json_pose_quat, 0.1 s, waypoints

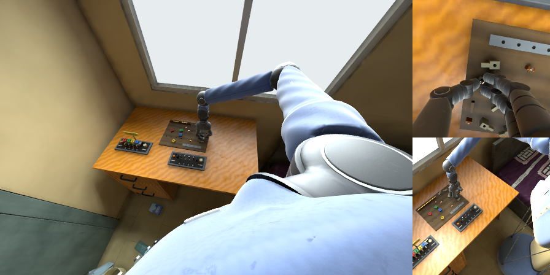R 712 -359 788, 0 0 -100, 57 82 0, 3, tips 0 -14 177, 15 13 179, -15 9 177. Base. Head -30 53. Camera 122 -45 1666, 52 -30 -80, -50 -87 0
{"arm": {"position": [0.712, -0.359, 0.788], "rotation": [0.002, 0.301, 0.954, -0.001], "gripper": 0.003, "thumb": [0.000, -0.014, 0.177], "index": [0.015, 0.013, 0.179], "middle": [-0.015, 0.009, 0.177]}, "base": [0.000, 0.000, 0.000], "head": [-0.520, 0.920]}

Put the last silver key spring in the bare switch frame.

{"arm": {"position": [0.712, -0.359, 0.789], "rotation": [0.000, 0.299, 0.954, -0.001], "gripper": 0.000, "thumb": [0.000, -0.011, 0.176], "index": [0.015, 0.008, 0.177]}, "head": [-0.516, 0.913]}
